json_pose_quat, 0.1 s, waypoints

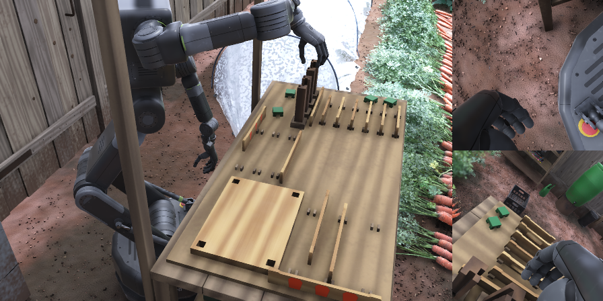R 547 -47 1048, 0 0 -100, 87 -49 0, 37, tips 15 21 125, 21 73 125, 4 73 125, -12 74 122, -27 76 109. L 170 251 410, -65 5 -76, -76 8 65, 42, tips 15 -18 125, 21 -75 125, 4 -75 125, -12 -76 122, -27 -78 109. Base. Camera 22 -1408 1672, 13 81 -57, 99 -17 -1
{"right": {"position": [0.547, -0.047, 1.048], "rotation": [0.002, 0.864, 0.503, 0.001], "gripper": 0.037, "thumb": [0.015, 0.021, 0.125], "index": [0.021, 0.073, 0.125], "middle": [0.004, 0.073, 0.125], "ring": [-0.012, 0.074, 0.122], "little": [-0.027, 0.076, 0.109]}, "left": {"position": [0.170, 0.251, 0.410], "rotation": [0.237, 0.630, -0.695, -0.253], "gripper": 0.042, "thumb": [0.015, -0.018, 0.125], "index": [0.021, -0.075, 0.125], "middle": [0.004, -0.075, 0.125], "ring": [-0.012, -0.076, 0.122], "little": [-0.027, -0.078, 0.109]}, "base": [0.000, 0.000, 0.000]}

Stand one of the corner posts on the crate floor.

{"right": {"position": [0.548, -0.048, 1.035], "rotation": [0.002, 0.866, 0.500, -0.001], "middle": [0.004, 0.073, 0.126]}, "left": {"position": [0.170, 0.250, 0.410], "rotation": [0.237, 0.626, -0.698, -0.254], "thumb": [0.015, -0.018, 0.124], "little": [-0.027, -0.077, 0.109]}, "base": [-0.001, 0.000, 0.000]}
